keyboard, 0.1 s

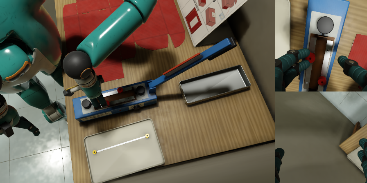R -360 544 50, -23 88 -42, 52 48 71, 126, tips 0 -75 146, 12 74 147, -12 74 147. L -172 700 242, 0 100 -1, -37 1 93, 48, tips 0 38 146, 12 -28 147, -12 -27 147. Base. Camera 829, -4 94 34, 100 5 0

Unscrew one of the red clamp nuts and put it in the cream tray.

L> d6 w3 q4 x15 thumb 0 -3 0 index 0 5 0 middle 0 3 0
